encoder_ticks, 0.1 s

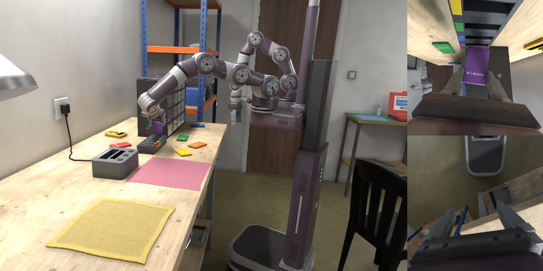R joints -19 24 25 118 2 18 8, 328 -93 190, -9 -2 -100, -17 99 -1, 94. L joints 53 72 -9 68 -128 -84 31, 474 455 265, 43 -73 -53, 90 39 18, 51. Torso joints 769. Base. Camera -395 1427 562, 51 -82 -27, -84 -54 4
1831,2326,2327,3389,2070,2258,2136,94,2656,2862,1950,2826,587,1088,2406,51,769,0,0,2048

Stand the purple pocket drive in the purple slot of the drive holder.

1831,2326,2327,3389,2070,2258,2135,94,2657,2868,1954,2825,587,1094,2398,41,769,0,0,2048
